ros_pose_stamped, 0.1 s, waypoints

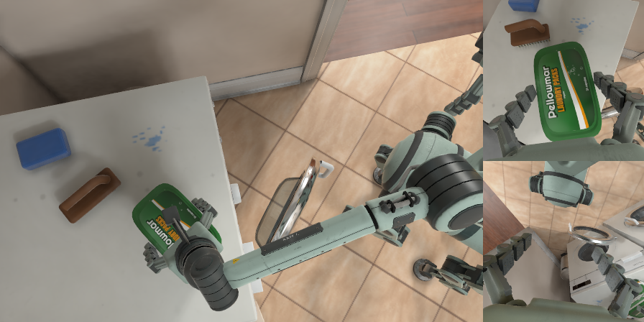R 331 40 1066, 0 0 -100, 0 100 0, 116. L 662 557 972, 54 -12 -83, -22 -98 0, 112. Camera 510 546 1730, 14 -22 -97, -84 -54 0
right_pose: {position: {x: 0.3309, y: 0.0402, z: 1.0662}, orientation: {x: 0.000, y: -1.000, z: 0.000, w: 0.000}}
right_gripper: {position: 0.1160}
left_pose: {position: {x: 0.6617, y: 0.5575, z: 0.9717}, orientation: {x: 0.951, y: -0.105, z: 0.289, w: 0.030}}
left_gripper: {position: 0.1123}

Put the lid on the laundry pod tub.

right_pose: {position: {x: 0.3310, y: 0.0404, z: 1.0662}, orientation: {x: 0.000, y: -1.000, z: 0.000, w: 0.000}}
left_pose: {position: {x: 0.6611, y: 0.5578, z: 0.9772}, orientation: {x: 0.951, y: -0.099, z: 0.292, w: 0.033}}
left_gripper: {position: 0.1160}
